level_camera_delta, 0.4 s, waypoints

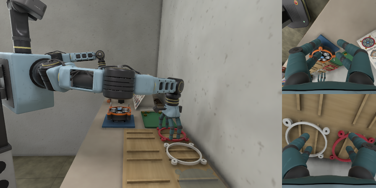R 150 330 679, -1 100 1, -33 -1 94, 89, tips 19 -53 131, 19 53 131, -19 53 131, -19 -53 131. L -261 210 1155, 19 97 -16, 66 0 75, 36, tips 18 26 130, 19 -26 131, -19 -26 131, -19 26 131. Base. Camera 422, 1 23 97, 100 -5 0

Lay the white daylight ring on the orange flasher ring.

R561525434498529499501t500500500i500500500m500500500r500500500 L500500500500500500501t500500500i500500500m500500500r500500500 B500500500
